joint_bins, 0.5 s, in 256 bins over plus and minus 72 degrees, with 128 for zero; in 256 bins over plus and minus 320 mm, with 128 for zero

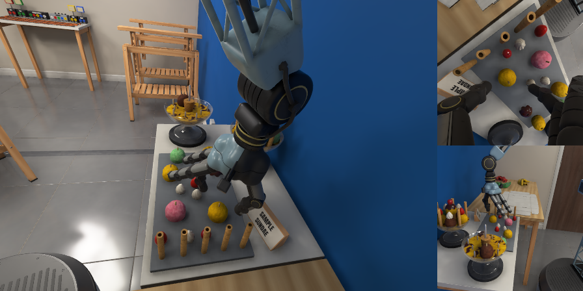R joints 36 52 27 98 -23 44 -125, 697 -169 92, -9 13 -99, -58 80 16, 76, tips 0 -50 176, 30 122 160, 0 49 178, -30 124 157. Torso joints 561. Camera 508 -415 462, 44 68 -59, 88 -46 12

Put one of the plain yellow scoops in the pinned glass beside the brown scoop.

127 133 126 127 126 124 129 92 128 133 128 128 127 129 128 123 128 128 128 128 128
